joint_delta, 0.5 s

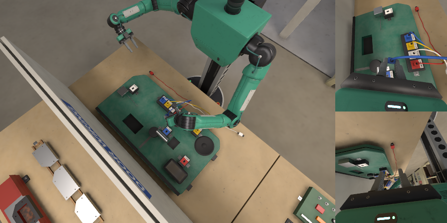R joints -18 59 25 106 -68 97 99, 389 -455 207, -2 75 -67, -100 -1 2, 42. L joints 33 18 -22 104 -117 99 113, 579 82 213, 7 -62 -78, -92 26 -29, 21. Torso joints 718. Base. Camera 788 293 1145, -23 -24 -94, -71 71 0

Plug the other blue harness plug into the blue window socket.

R499500501500500500499500 L526509511355502495605479 B500500500
